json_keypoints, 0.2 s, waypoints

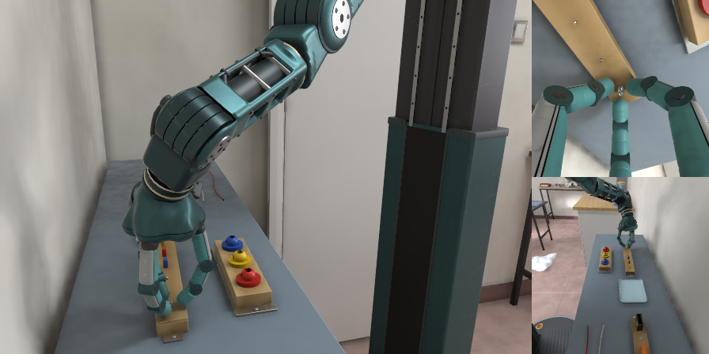R 547 149 41, 0 0 -100, -30 95 0, 17, tips 0 -17 153, 14 8 153, -15 8 152. Camera 669 640 347, -45 -85 -28, -88 47 1
{"arm": {"points": [546.8, 148.8, 161.0, 552.6, 131.6, 40.9, 541.4, 166.9, 41.0], "thumb": [0.0, -17.0, 152.7], "index": [14.2, 8.2, 152.6], "middle": [-14.7, 8.5, 152.5]}}

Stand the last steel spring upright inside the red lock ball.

{"arm": {"points": [547.3, 148.3, 158.3, 553.2, 130.9, 38.3, 541.9, 166.4, 38.4], "thumb": [0.0, -17.1, 152.7], "index": [14.3, 8.4, 152.6], "middle": [-15.4, 9.0, 153.0]}}
